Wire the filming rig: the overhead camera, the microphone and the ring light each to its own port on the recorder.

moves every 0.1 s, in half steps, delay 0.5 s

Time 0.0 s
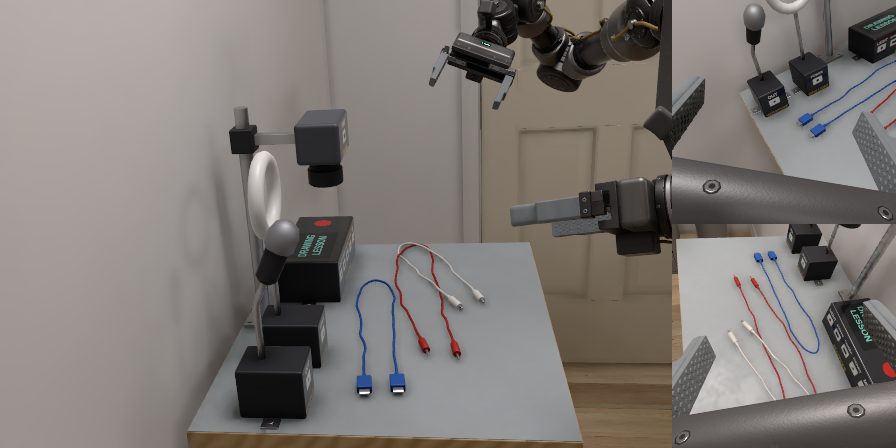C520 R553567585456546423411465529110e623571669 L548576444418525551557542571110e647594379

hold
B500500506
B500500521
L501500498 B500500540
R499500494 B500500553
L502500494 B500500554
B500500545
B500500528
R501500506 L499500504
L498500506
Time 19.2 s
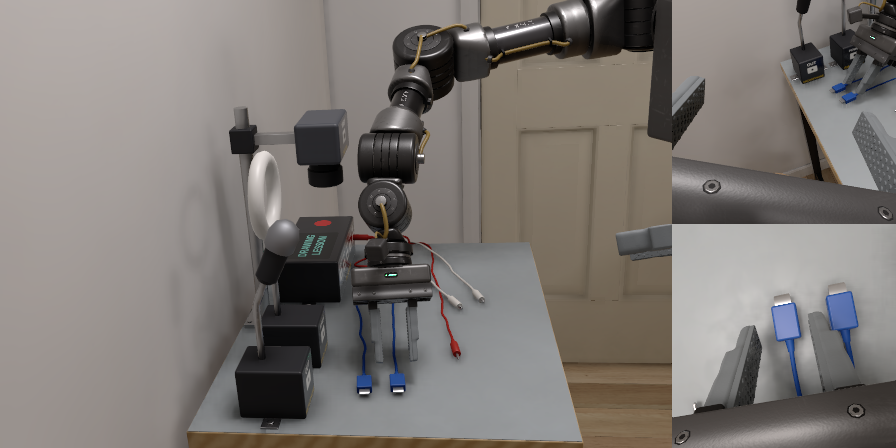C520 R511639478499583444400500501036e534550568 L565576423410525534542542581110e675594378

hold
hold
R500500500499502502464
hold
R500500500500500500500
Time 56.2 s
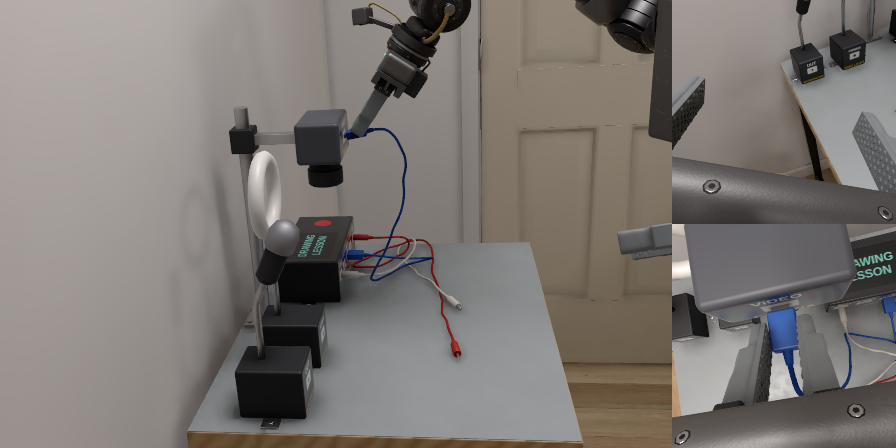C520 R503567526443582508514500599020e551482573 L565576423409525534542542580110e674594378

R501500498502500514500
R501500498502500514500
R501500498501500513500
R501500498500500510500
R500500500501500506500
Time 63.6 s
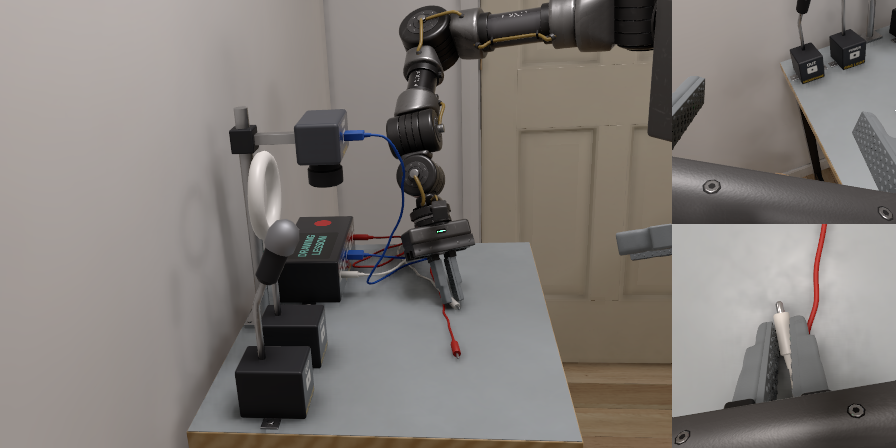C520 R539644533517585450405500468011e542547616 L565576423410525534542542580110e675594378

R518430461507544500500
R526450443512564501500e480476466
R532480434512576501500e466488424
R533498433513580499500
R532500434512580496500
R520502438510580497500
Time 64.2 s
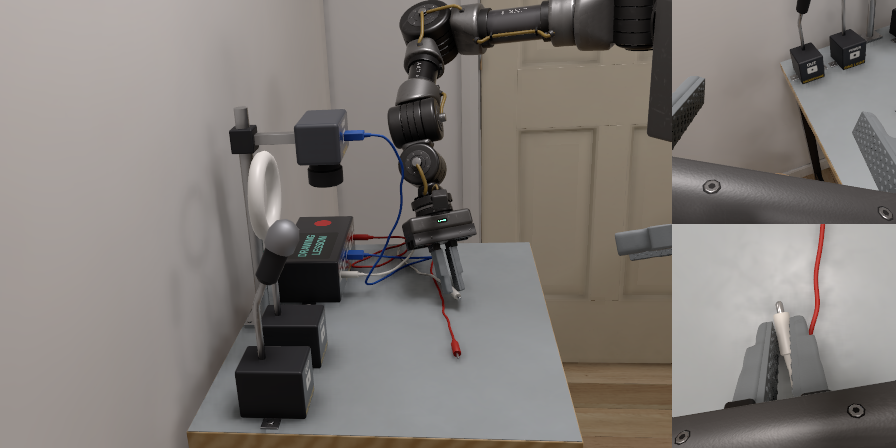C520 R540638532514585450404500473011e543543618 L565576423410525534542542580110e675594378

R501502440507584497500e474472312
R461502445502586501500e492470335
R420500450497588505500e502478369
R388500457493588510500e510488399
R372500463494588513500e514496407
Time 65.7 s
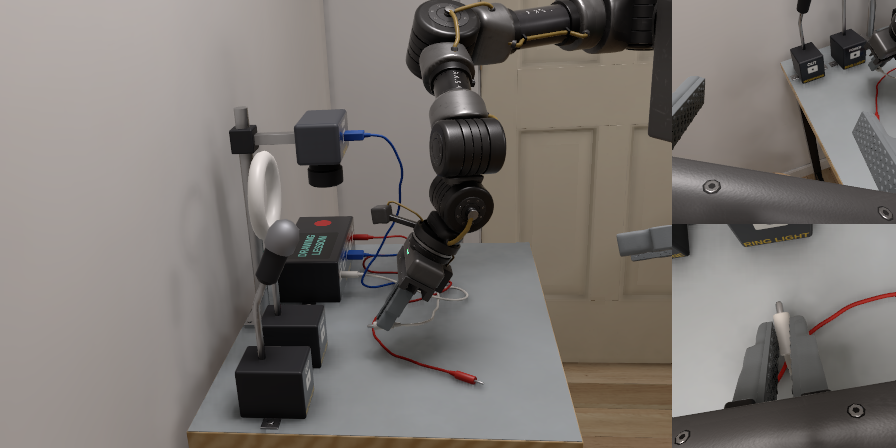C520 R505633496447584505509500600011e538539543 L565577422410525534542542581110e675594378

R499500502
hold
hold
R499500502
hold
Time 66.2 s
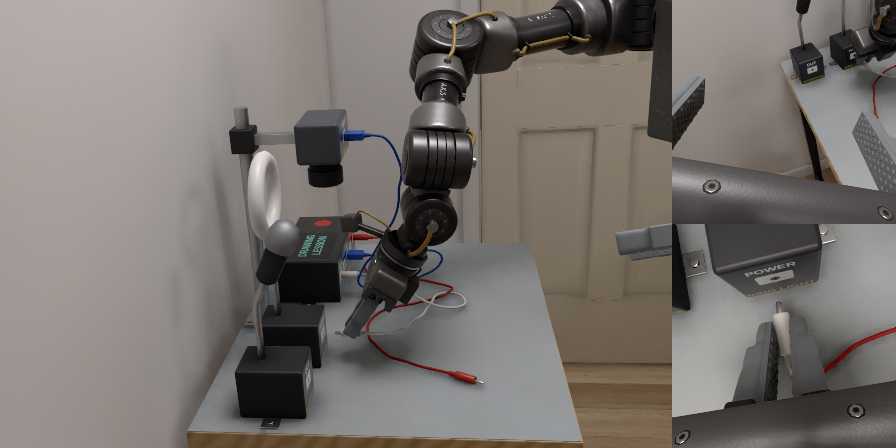C520 R495635497446584508515500599011e539542541 L565576423410525534542542580110e675594378

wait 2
R494500501
R487500501
R483502503
R486502502
R489502502
R489500502
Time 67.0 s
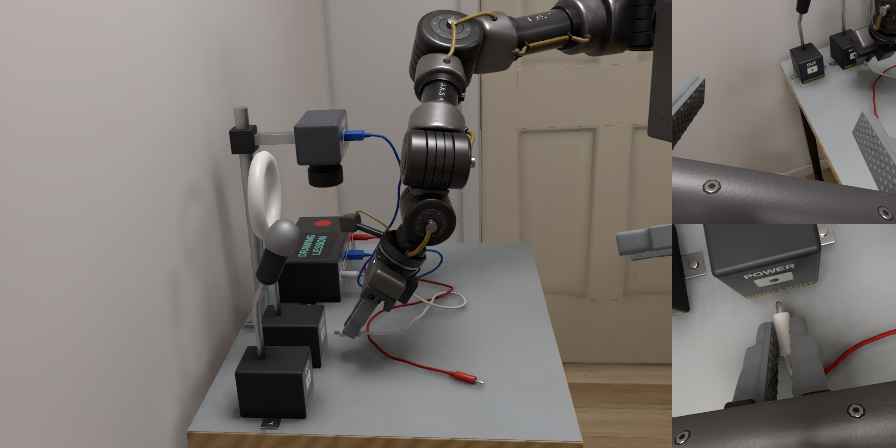C520 R495635497446584508515500599011e539543542 L565576423410525534542542580110e675594378

R489500502
R489498502
R489498502
R488498504
R489500502
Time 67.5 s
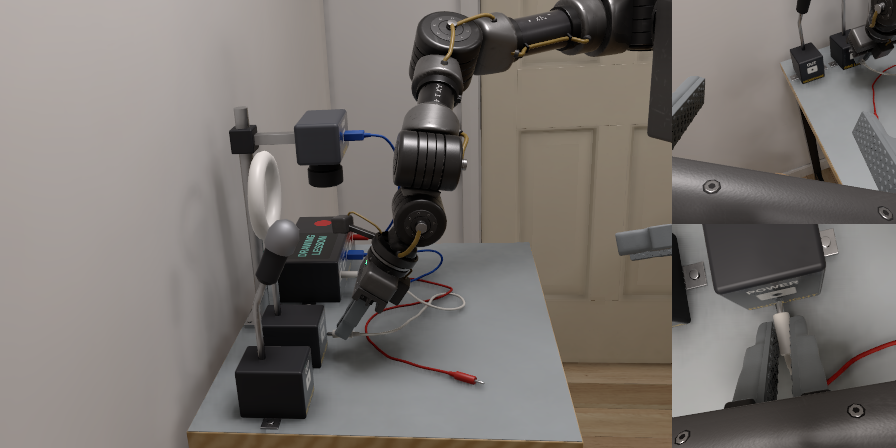C520 R492636498446584508515500599011e539543542 L565576423410525534542542580110e675594378

hold
hold
R487500501
R483500503
R479500502
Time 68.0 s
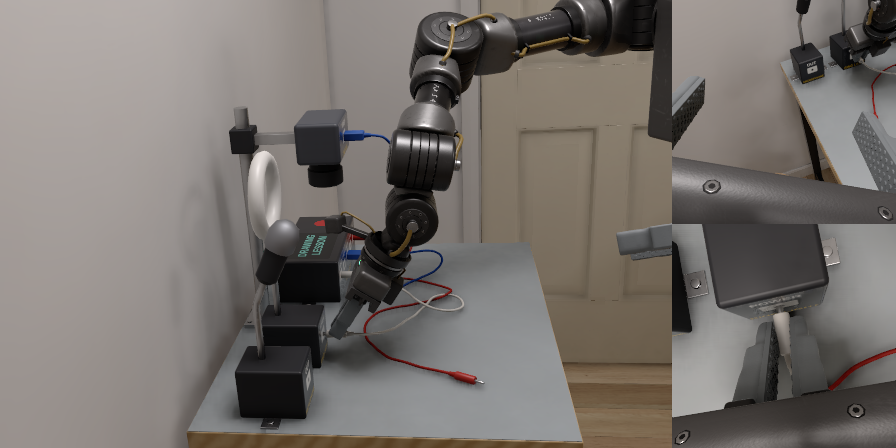C520 R490636498447584508515500599011e539543542 L565576423410525534542542580110e675594378

R478500504
R480500503
R480500503
hold
hold
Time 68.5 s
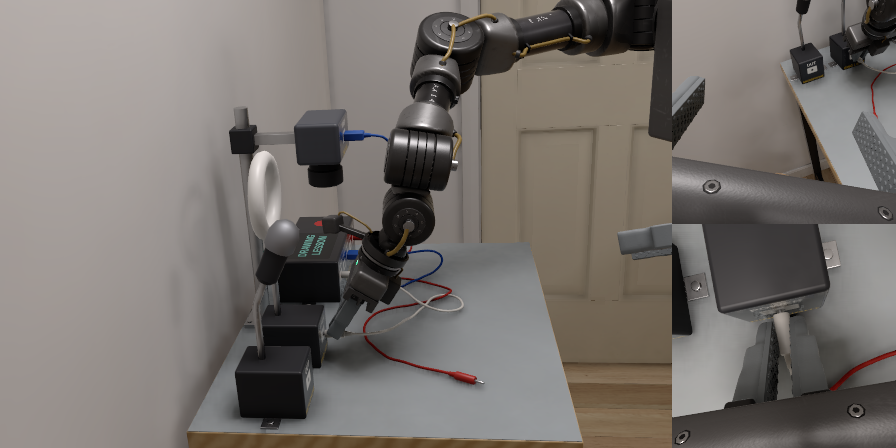C520 R489636498447585508515500599011e539544542 L566576423409525534542542580110e675594378

R486500502
R494500501
R499500502
R503500500
hold
hold
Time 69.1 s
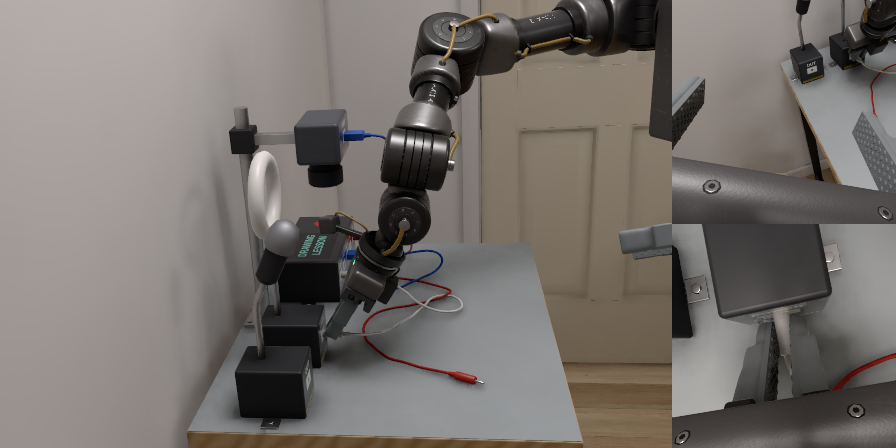C520 R489636498448585508514500599011e539544542 L566576423409525534542542580110e675594378

hold
hold
R503500500500500500513
hold
hold
hold
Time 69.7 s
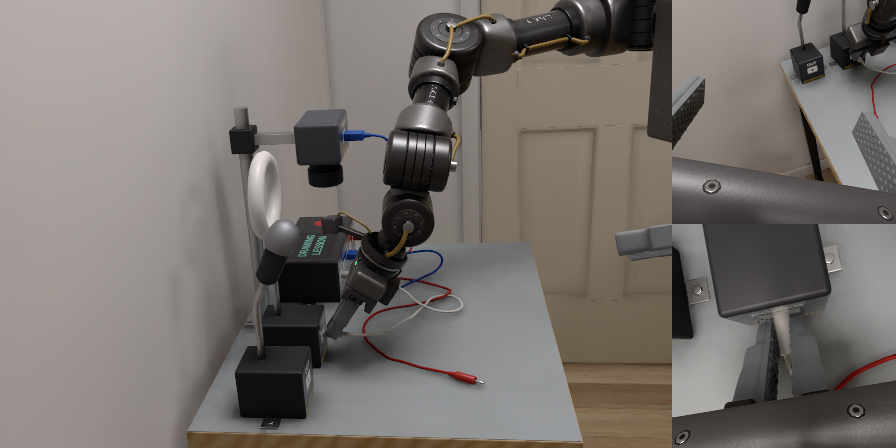C520 R489636498446584508515500599011e539544542 L565576423410525534542542580110e675594378

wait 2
R504488501
R514472498
R536452491500488497500e492452514
R559440483500470493500
R576446476501448488500
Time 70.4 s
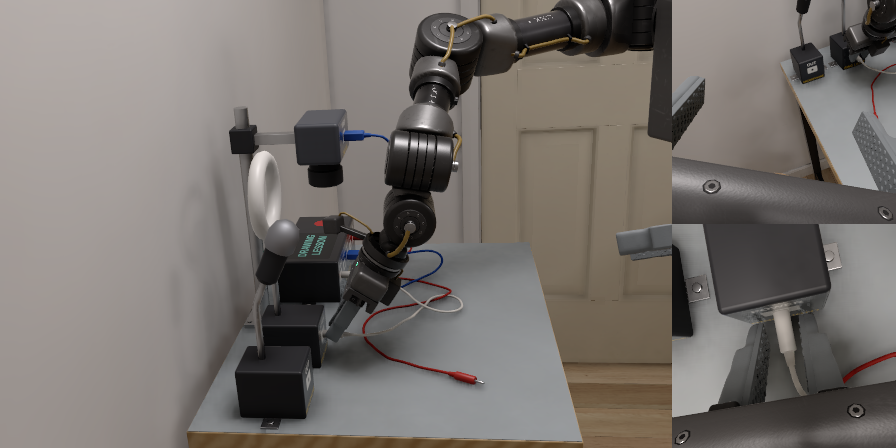C520 R489636498446584508515500599024e539544542 L565576423410525534542542581110e675594378

R582470470502430484500
R584494469503420482508
R582504467506414482500
R582504467507416483500e495484531
R582502470510416485500e498484516
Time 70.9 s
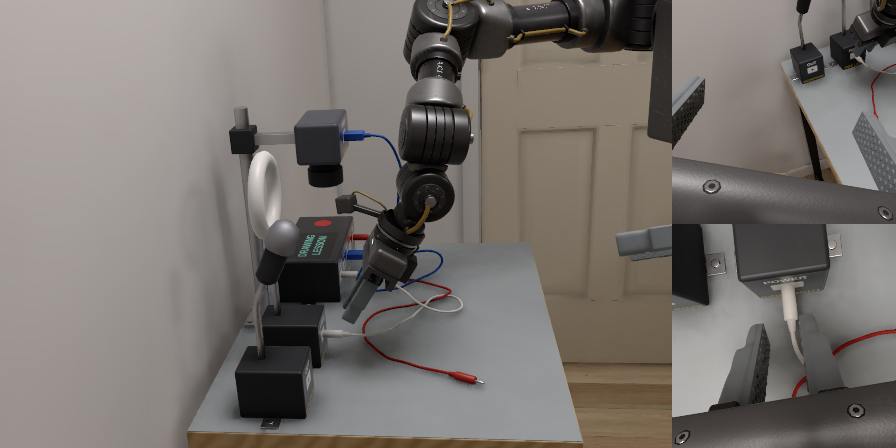C520 R499625495449586499497500600024e537533548 L565576422410525534542542581110e674594378

R584502471512414486500e502482501
R585504474513414489500e505482486
R573504476510414493500e504490488
R557502479505414496500e502496494
R530502482496416499500e499498509
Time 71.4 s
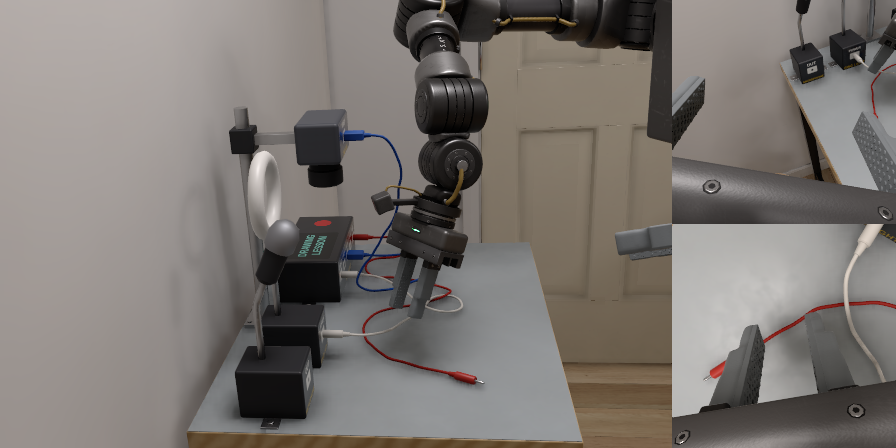C520 R519625488471592475434499575032e535527557 L565576423410525534542542580110e674594378

R509500484486416500500
R495500487480416498500
R488500489476418495500
R488498489476418493500e495534511
R490498490476418488500
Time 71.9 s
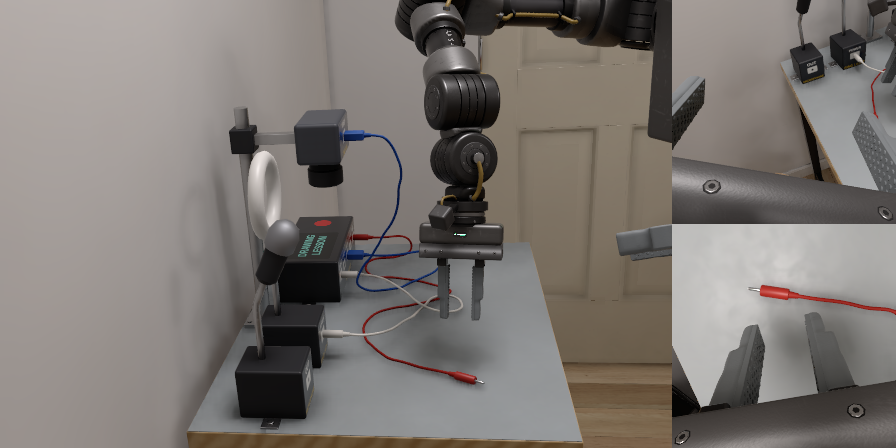C520 R535625483494595471402500518032e536525555 L565576422410525534542542581110e675594378

R493498493479418485500
R492498494481418482500
R496508495484420481500
R507522490488428482500
R516534487492444484500
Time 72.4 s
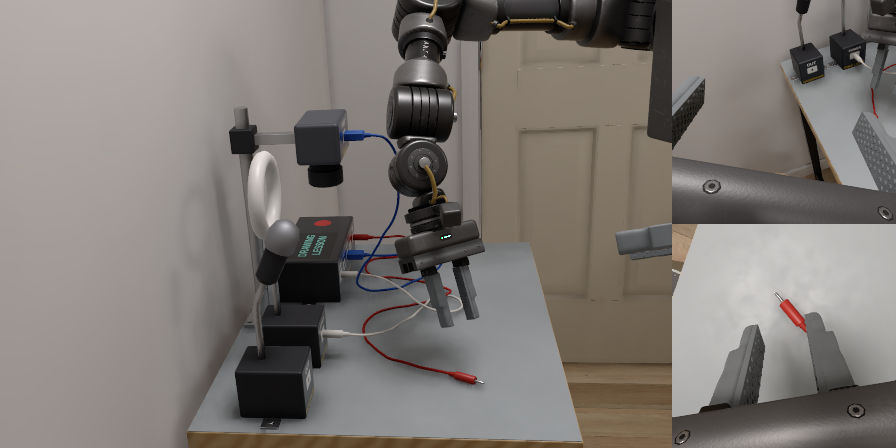C520 R534625479523589460414500450032e535529559 L565576423410525534542542580110e674594378

R522536483497468490500
R518530488
R511516495
hold
hold
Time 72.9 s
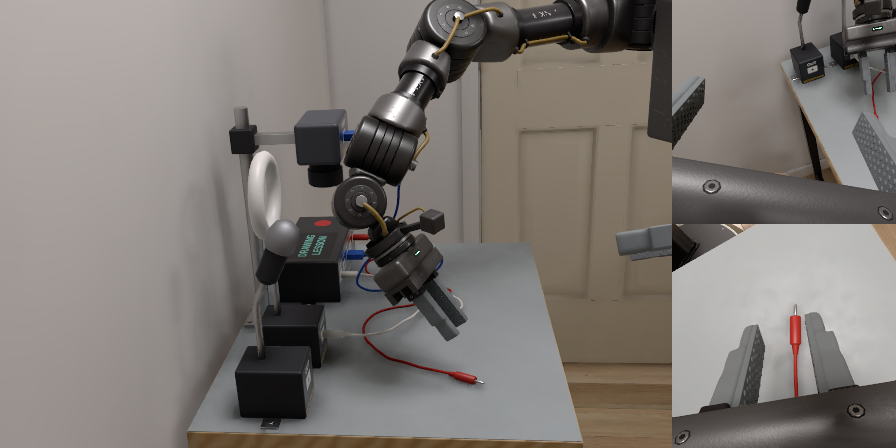C520 R533629477560577478466500406032e541541536 L565577422410525534542542581110e675594378

hold
R500506500
R499516502
R499528502
R499536502
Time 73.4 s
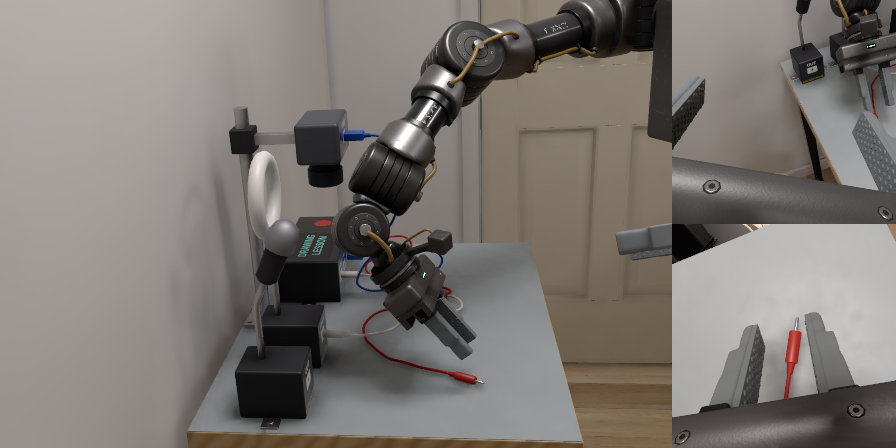C520 R536633476563576481471500404032e544546532 L565576423410525534542542580110e675594378

R496540502
R496540502
R497530500
R500518500
R499510502
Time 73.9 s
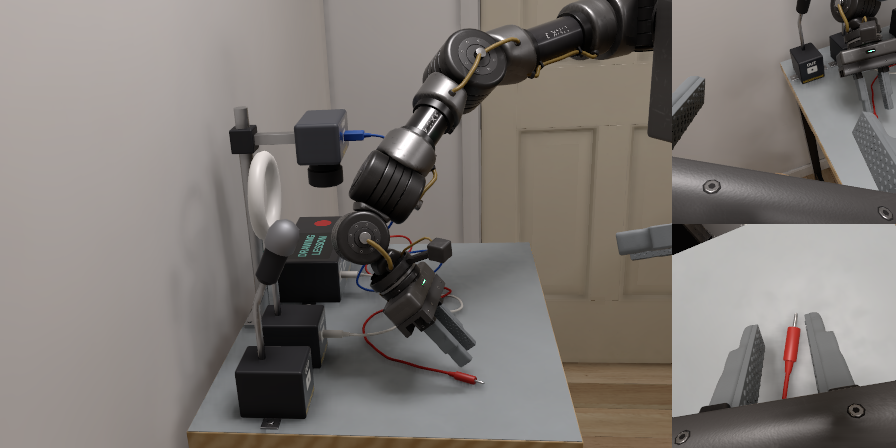C520 R536636476563576481471500404032e544549531 L565576423410525534542542580110e675594378

hold
R500502500
hold
R500500500498502499468
hold
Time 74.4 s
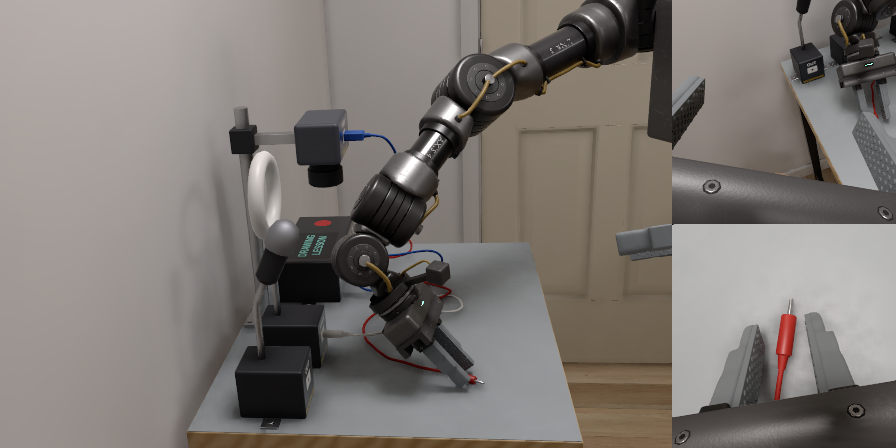C520 R535644476563576481471500404032e547558529 L565576423410525534542542580110e675594378

R500500500500500500500
hold
hold
hold
hold
hold
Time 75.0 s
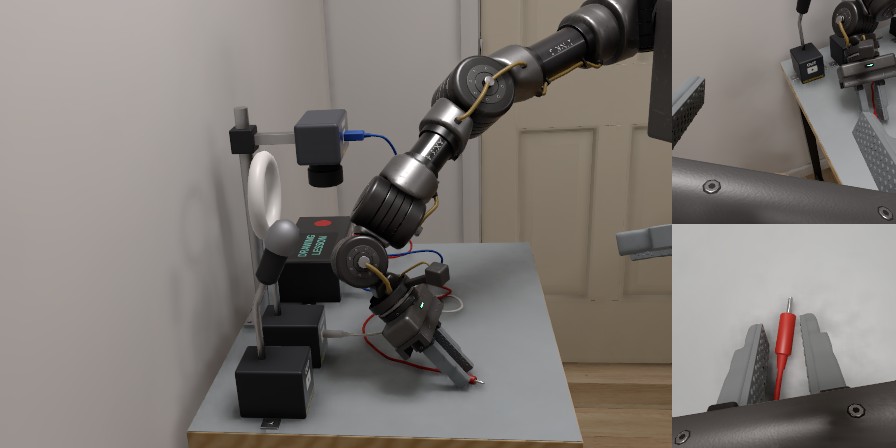C520 R535644476563575480470500405018e547558529 L565576422410525534542542581110e675594378

R502480501
R500458500500506500500
R503436492502524504500
R509430484503544507500
R513448478506564509500
R514476473506576509500
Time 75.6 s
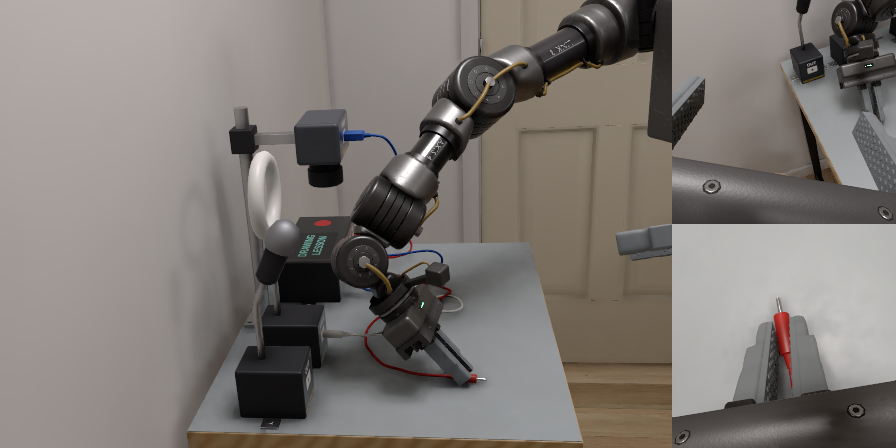C520 R535643476563575481470500405010e547557529 L565577423410525534542542581110e675594378

R514498473509582509500
R511502474509584509500
R513502475511584508500
R513502478513584506500
R512504479512586504500
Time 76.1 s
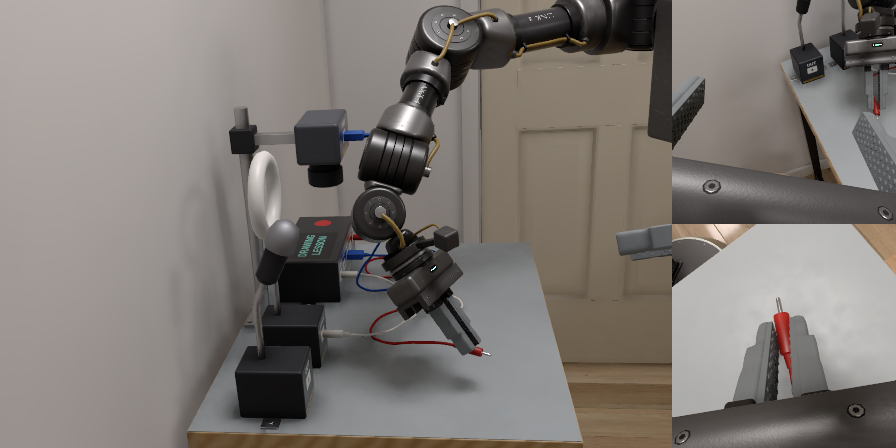C520 R537631473549579464440501420010e538541543 L565576423410525534542542580110e675594378

R506504482512586501500
R490504486507584500500
R474502489502584501500
R450502491496586502500
R432500496491586506500
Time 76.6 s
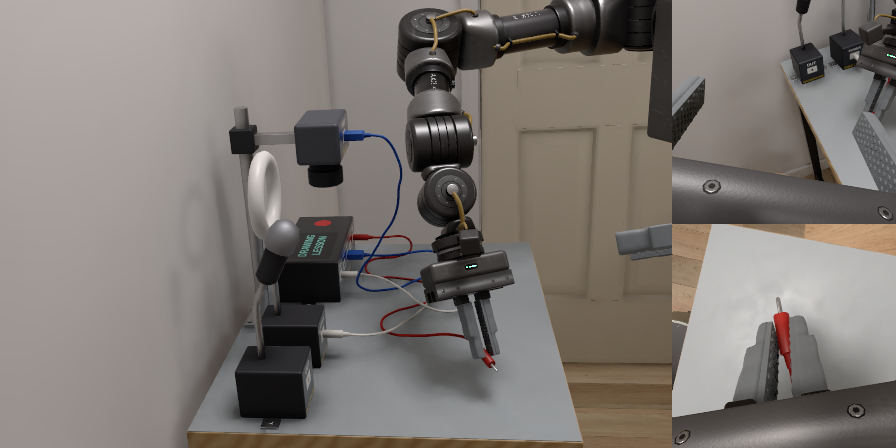C520 R540631466511585449402500479010e535542557 L565576423410525534542542580110e675594378

R420500499490586507500
R418500501490584510500
R417498503492584511500e529516428
R420500505495586514500e537516413
R419498506497586515500
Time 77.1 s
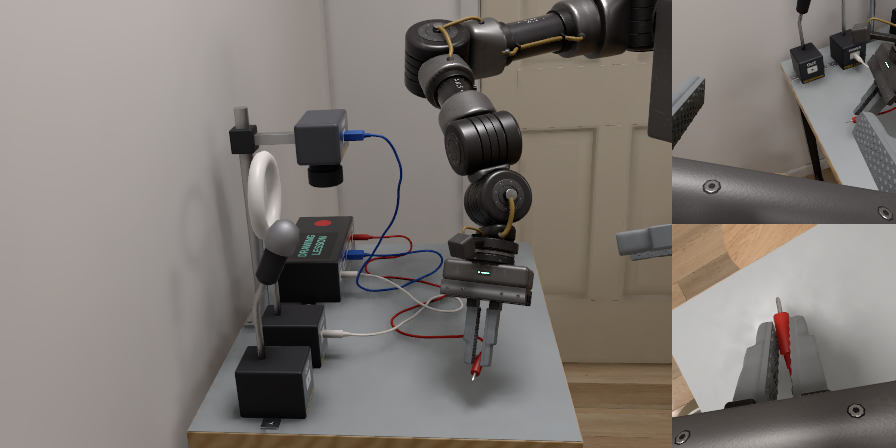C520 R534632463476586456413500549010e537546550 L565576423410525534542542581110e675594378

R422500506497582515500
R424504510499568512500
R426510511500552510500
R429512513500538507500
R437512512499524504500
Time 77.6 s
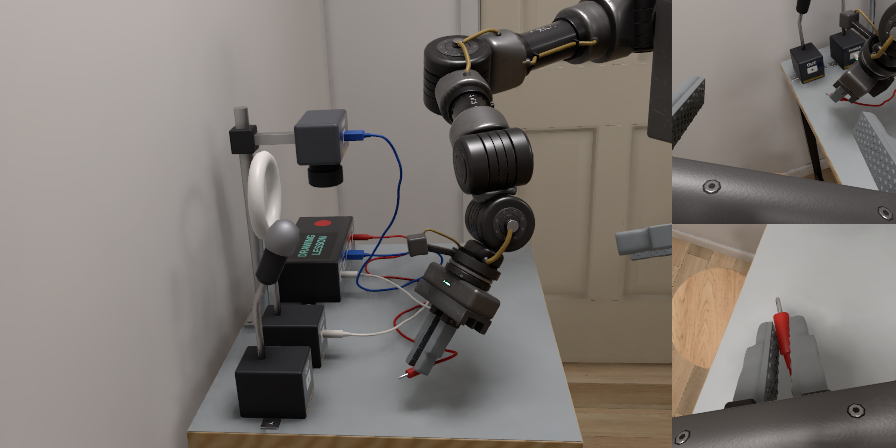C520 R514632464444580480467500594010e542551536 L565576423410525534542542581110e674594378

R453510508
R472506505
hold
hold
hold
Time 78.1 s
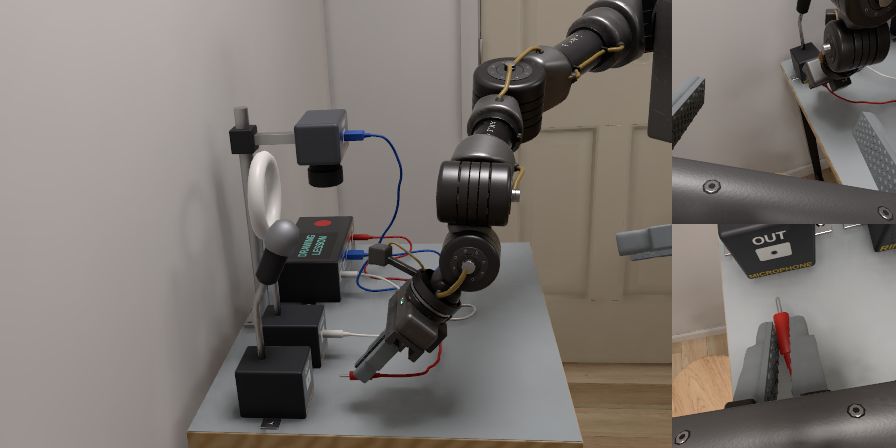C520 R495634466435575510516500599010e559558512 L565576422410525534542542581110e674594378

hold
hold
hold
R501500498
hold
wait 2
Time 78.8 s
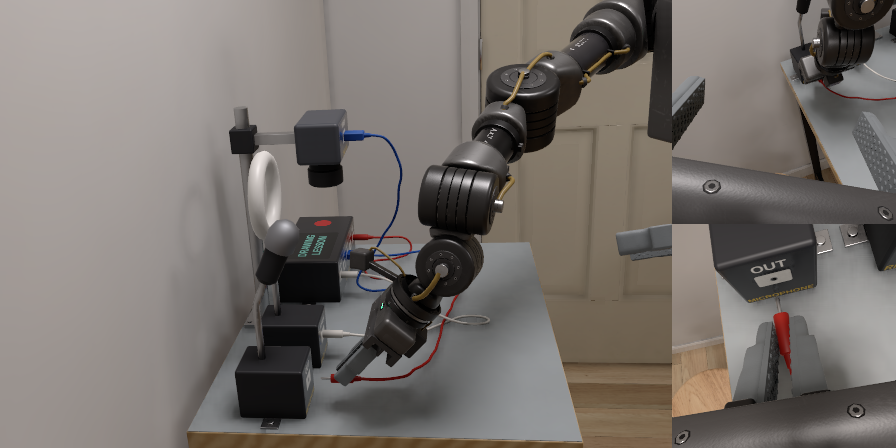C520 R492635466434575510516500599010e561559511 L565576422410525534542542581110e675594378

hold
R500498500 L500504500
Re498502499 L500512500e500512500
Re493506503 L500520500e498522499
Re488508506 L500526500e498528499
R499496502e487508508 L500530500e498532499
Re485510507 L499536502e500536500
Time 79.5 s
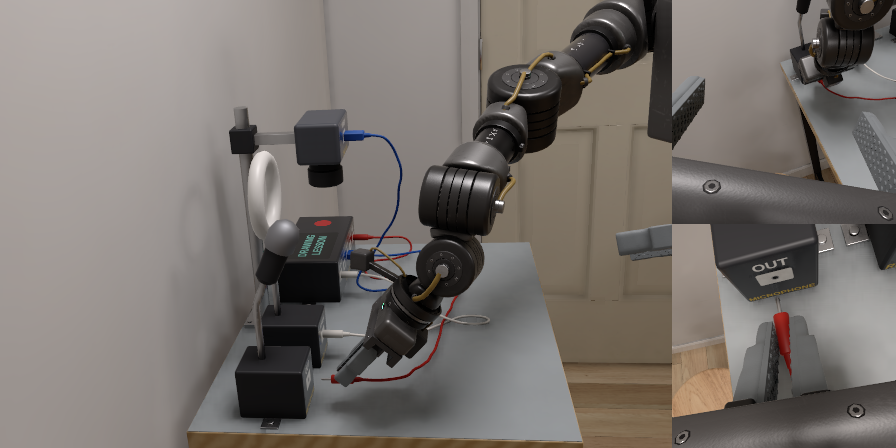C520 R492635466434575510516500599010e561559511 L565576423410525534542542580110e675594378

Re488512506 L500540503e500542500
Re489514505 L500542500e500542500
Re493510503 L500538500e505536506
Re492518504 L500536500e498540496
Re493518503 L502524501e494528491
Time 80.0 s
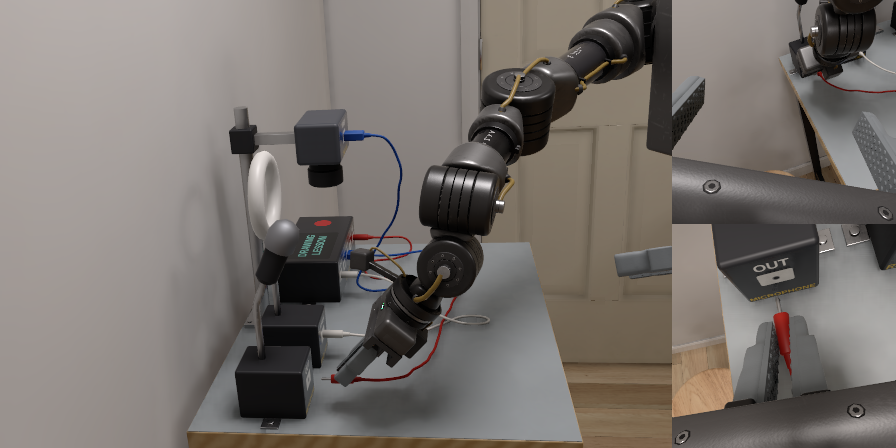C520 R492635466434575510516500599010e559560512 L565583422410525534542542580110e675599378

Re497506500 Le499510494
Re495514504 L503518500e497522490
Re492518504 L502532501e496536492
Re493518503 L498536499e493540493
R499500502e498510499 L500528500e500526500
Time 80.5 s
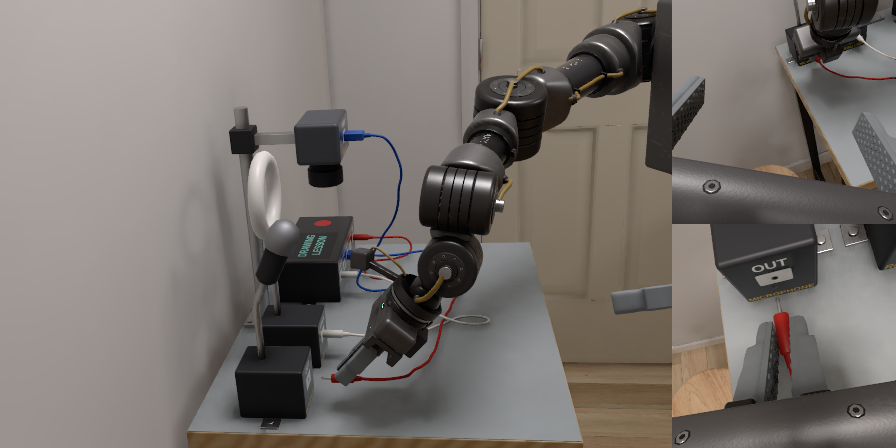C520 R492634466434575511516500599010e557563513 L565593423410526534542542580110e675609380

Re499512502 L502522501e497526493
R502504501e497518500 L502520501e494524491
Re499510502 L498512499e495514494
Le498504499
hold
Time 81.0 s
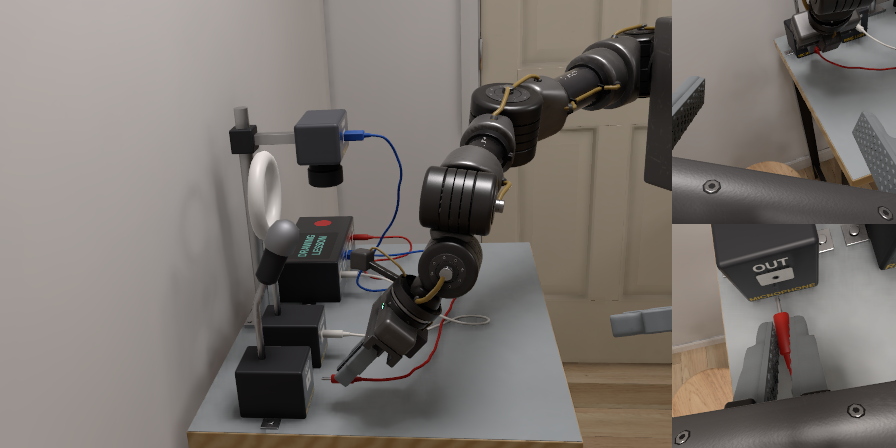C520 R492635466434575510516500599010e555565514 L565598422410525534542542580110e675615379

hold
hold
L500500500
hold
R496500502502502501500
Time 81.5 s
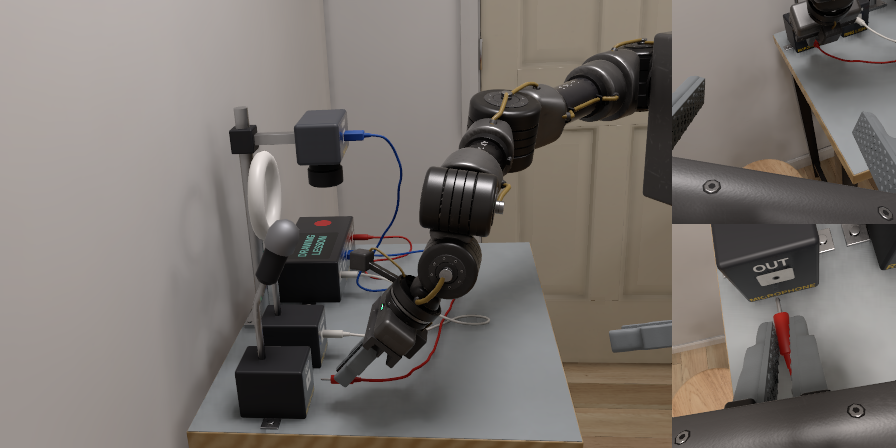C520 R492635466434575510516500599010e555567514 L565601422410525534542542580110e674619378

R490500503
R485502504
R483504503500502500500
R489502502
hold
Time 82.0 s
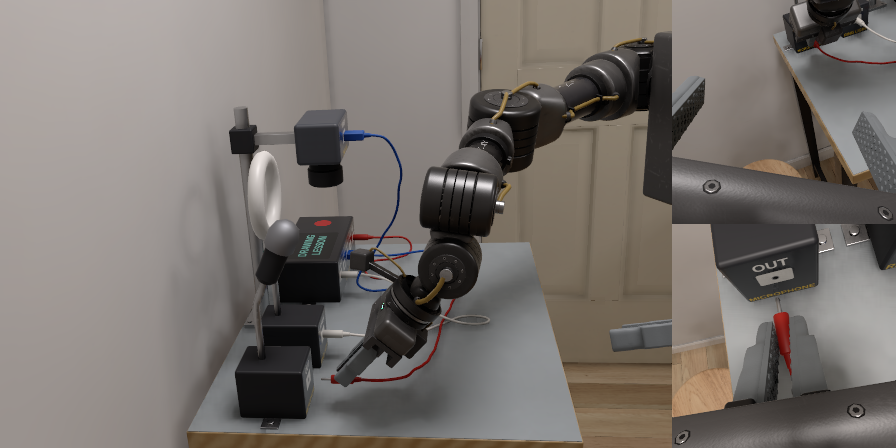C520 R492635466434575511516500599010e555567514 L565601422410525534542542581110e674619378

R500498500
hold
R499500502
hold
hold
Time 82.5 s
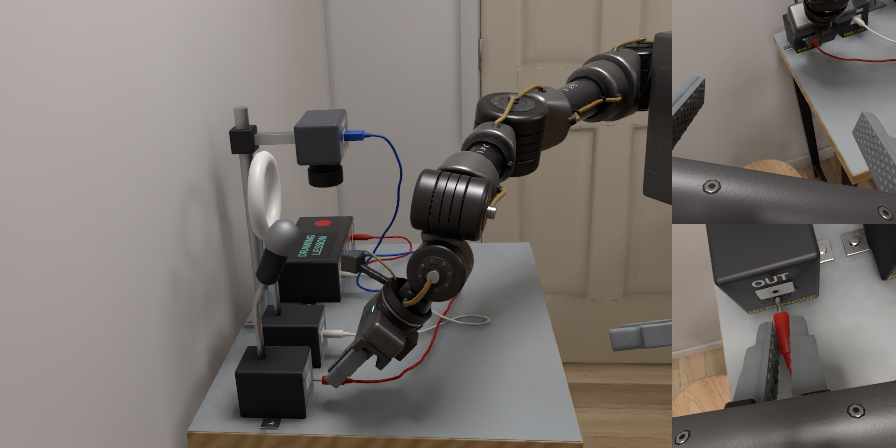C520 R489636467434575512518500598010e557568512 L565601423410525534542542580110e674619378

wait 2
R497502500
R494502501
R492500501
R489498502
R488498504
R488500504
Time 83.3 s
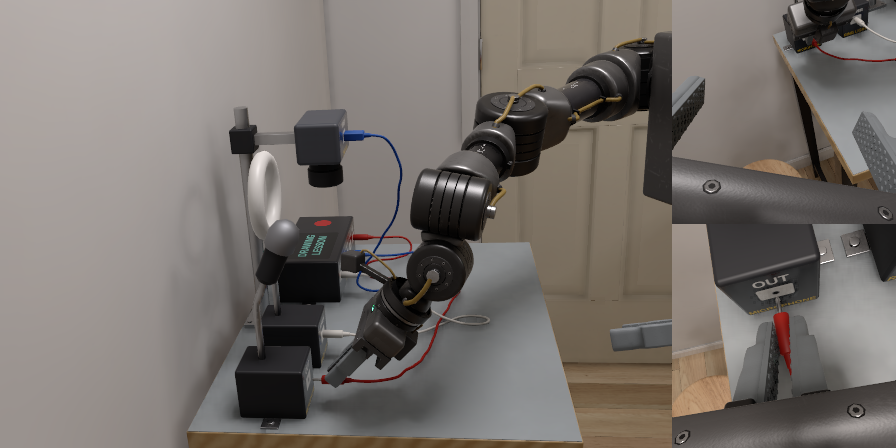C520 R488636467434574512518500598010e557568512 L565601422410525534542542580110e674619378

R490500503499498502500
hold
hold
hold
hold
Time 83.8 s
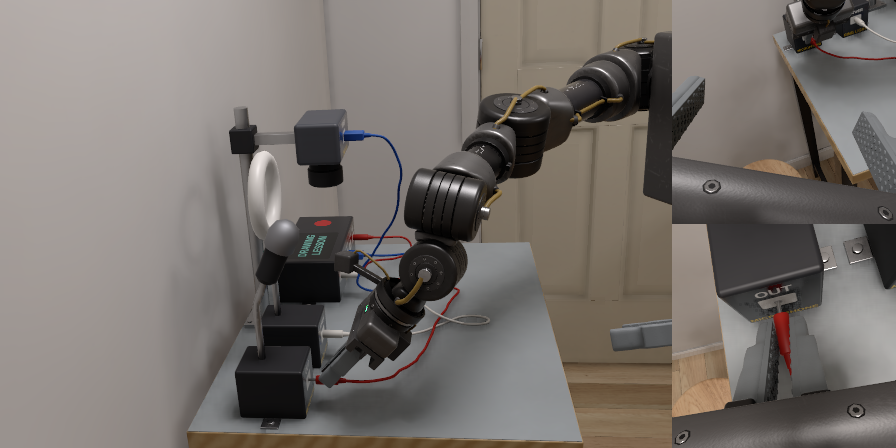C520 R486636467435575512518500598010e557569512 L565601422410525534542542581110e674619378

R489500502
R483500503
R479500505
R475500504
R474500506
R478500504
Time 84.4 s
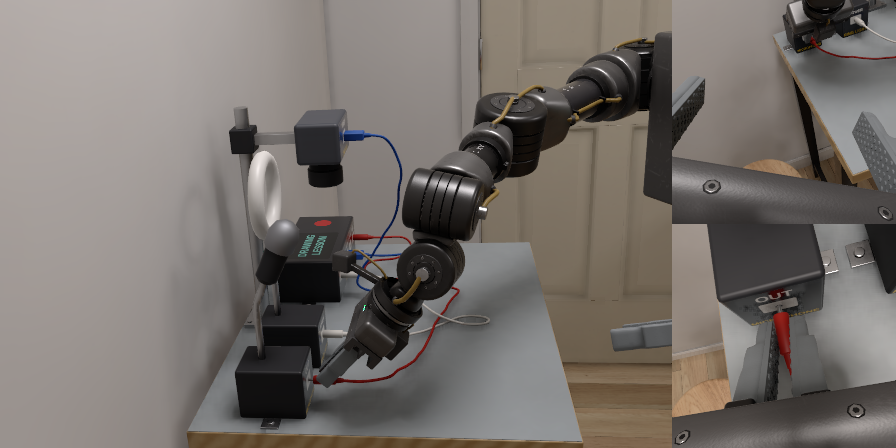C520 R486636467434574511517500599010e556569513 L565601422410525534542542581110e674619378

hold
R480500503
R488500504
R493500503
R499500502
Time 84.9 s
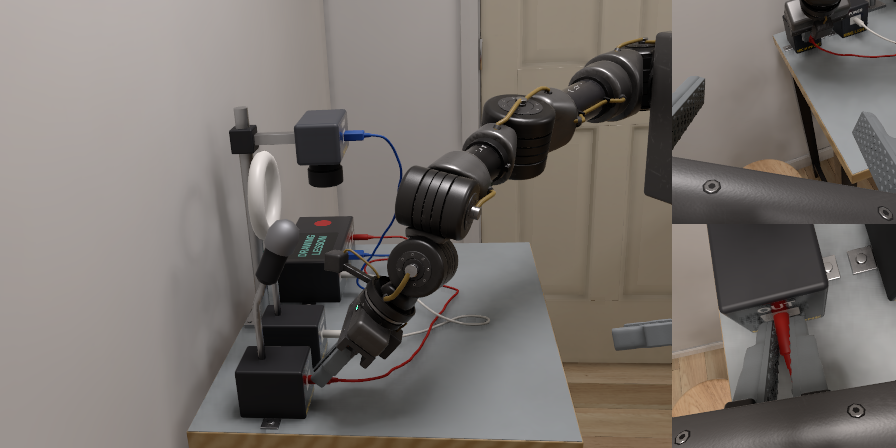C520 R484635467435575511517500599010e558569511 L566601422409525534542542581110e675619378

R502500501
R503500500
hold
hold
R502500501500500500514
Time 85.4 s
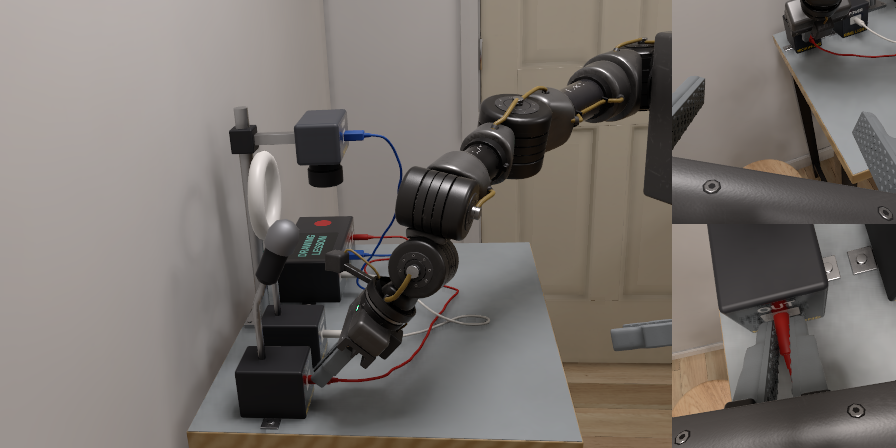C520 R484636467435575511517500599010e557569512 L565601422410525534542542580110e674619378

hold
hold
hold
hold
hold
R508492499
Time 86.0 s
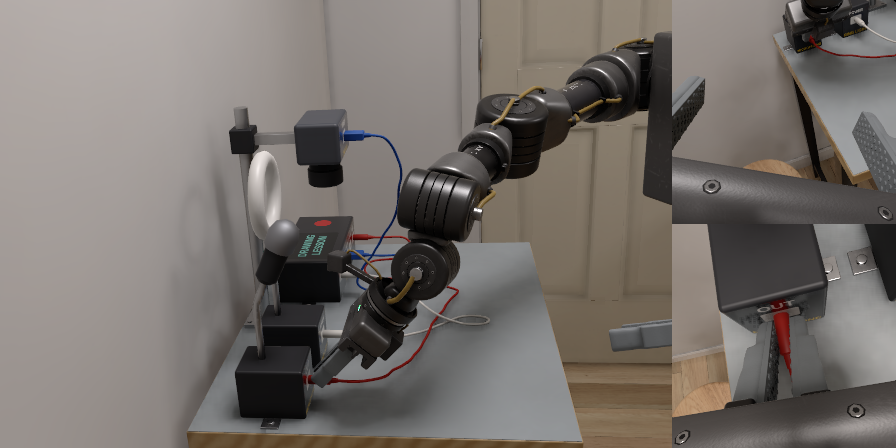C520 R484636467434574511517500599010e557569512 L565601422410525534542542580110e674619378

R520478497
R538460498500502497500
R559444500
R578432501499500494500e490420517
R589434507499498492500e499388512
R595438518501500488540e509378511
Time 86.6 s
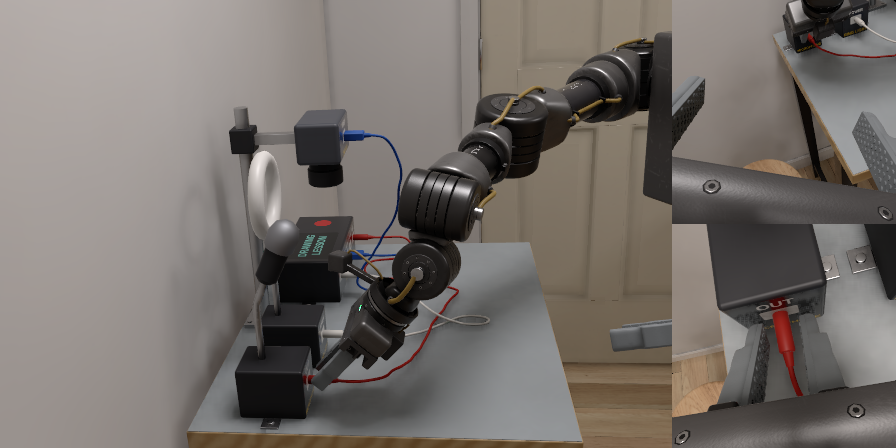C520 R485635467434574511517500599024e556569513 L565601422410525534542542581110e674619378

R599440523499502487540e514386515
R600440525498502486540e521390515
R594444523498502486539e530394514
R587450520499502487500e537404509
R567464513500502490500e535426505
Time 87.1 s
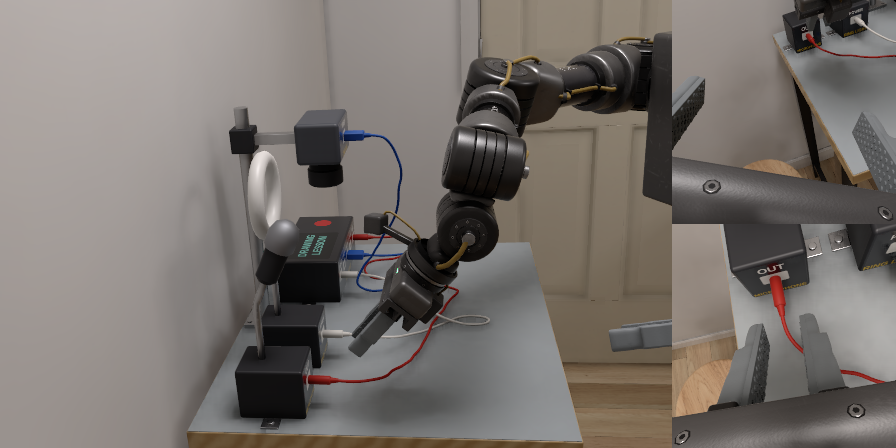C520 R500622467436576510516501599024e554553516 L565601423410525534542542580110e674619378

R543476509500500493500e528450502
R519490504
R505498503
hold
hold
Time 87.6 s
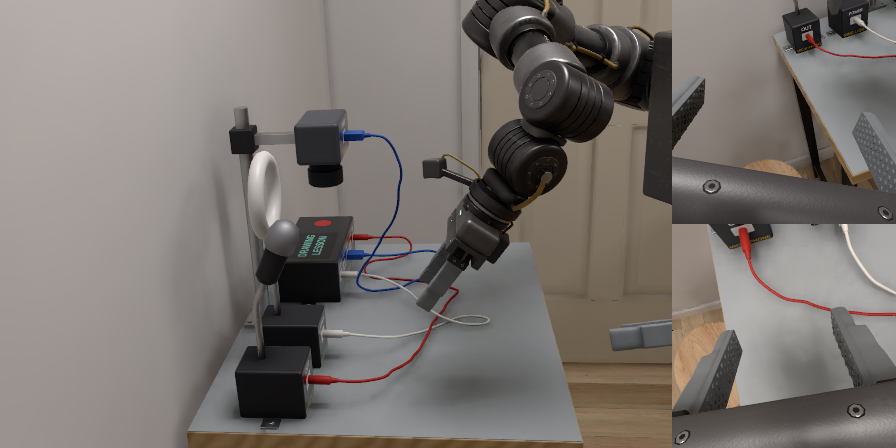C520 R524607473444582509517501599070e561523520 L565601423410525534542542580110e674619378

hold
hold
R500500500
hold
hold
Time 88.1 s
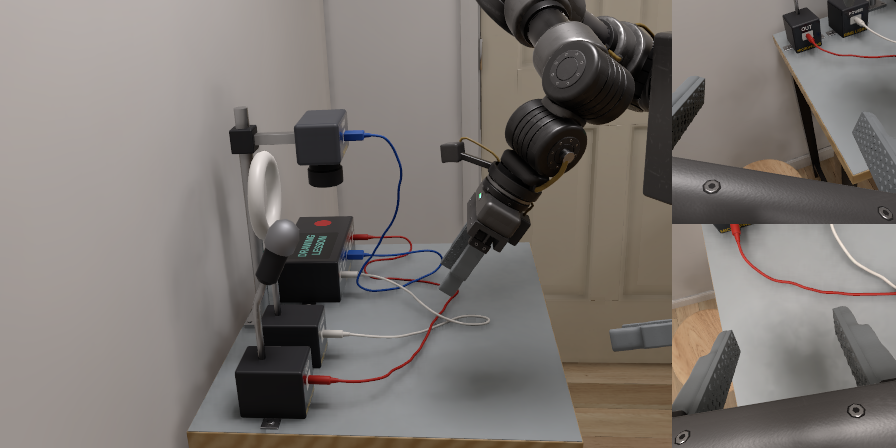C520 R528605473446584509517501599070e562520521 L565601423410525534542542580110e674619378

hold
hold
hold
hold
hold
